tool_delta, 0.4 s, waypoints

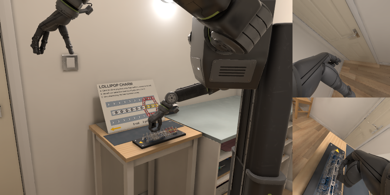R 50 424 995, 1 100 -1, -94 0 -34, 0, tips 14 35 91, 16 43 93, 5 37 53, -8 36 47, -18 35 43. L -281 5 635, 0 100 0, 100 0 -8, 81, tips 13 10 103, 18 -89 104, 3 -89 105, -11 -90 102, -24 -88 86. Base. Camera 466, 0 23 97, 100 -1 0

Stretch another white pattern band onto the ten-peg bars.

R503500503500499510500t502507496i502492495m500500500r500499501l500500500 L500500500500500500500 B500500500
